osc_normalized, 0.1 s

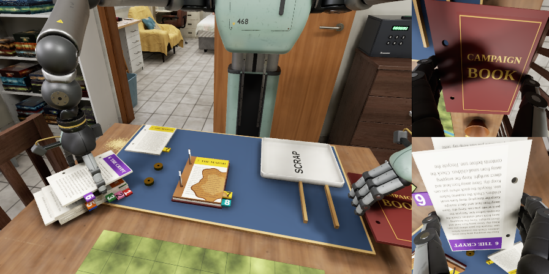R 575 -421 73, -1 -1 -100, -60 -80 1, 126, tips 0 -78 144, 23 67 146, 0 67 146, -23 67 146. L 615 292 120, 0 -4 -100, 4 100 -4, 126, tips 0 79 143, 23 -72 146, 0 -71 146, -23 -71 146. Base. Camera 1013 -24 506, -83 -15 -54, -17 99 -1

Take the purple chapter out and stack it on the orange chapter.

[0.008, -0.021, -0.048, -0.003, -0.002, -0.013, -0.77, 0.000, 0.000, 0.000, 0.000, 0.000, 0.000, 0.000, 0.000, 0.000, 0.000, 0.000, 0.000, 0.000, 0.000, 0.000, 0.000, 0.000, 0.000, -0.86, 0.000, 0.000, 0.000, 0.000, 0.000, 0.000, 0.000, 0.000, 0.000, 0.000, 0.000, 0.000, 0.000, 0.000, 0.000]
